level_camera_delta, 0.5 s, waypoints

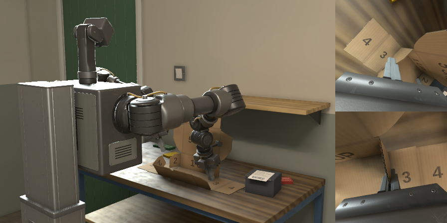R 191 581 1672, 23 94 27, 76 0 -65, 3. L -26 496 1854, 33 93 13, 93 -31 -19, 0. Base. Camera 598, 0 17 99, 100 1 0

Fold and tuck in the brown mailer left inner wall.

R500519500498499501501 L406560567488449533501 B500500500
